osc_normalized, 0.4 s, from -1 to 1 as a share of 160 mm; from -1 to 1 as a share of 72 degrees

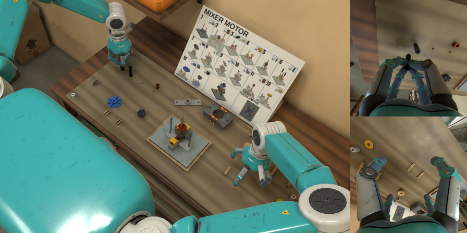R 436 -308 121, 1 0 -100, 9 100 0, 114, tips 0 -64 123, 64 0 123, 0 64 123, -64 0 123. L 498 306 106, 1 0 -100, 83 -55 1, 8, tips 0 9 122, 12 0 123, 0 -12 123, -9 0 123. Base. Camera -55 -352 1034, 45 31 -84, 64 -77 6

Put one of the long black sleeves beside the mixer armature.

[0.000, 0.000, 0.000, 0.000, 0.000, 0.000, -0.82, 0.000, 0.000, 0.000, 0.000, 0.000, 0.000, 0.000, 0.000, 0.000, 0.000, 0.000, 0.000, -0.242, -0.456, 0.242, -0.001, 0.003, 0.274, 1.00, 0.000, 0.000, 0.000, 0.000, 0.000, 0.000, 0.006, 0.000, -0.001, 0.000, 0.000, 0.000, 0.000, 0.000, 0.000]
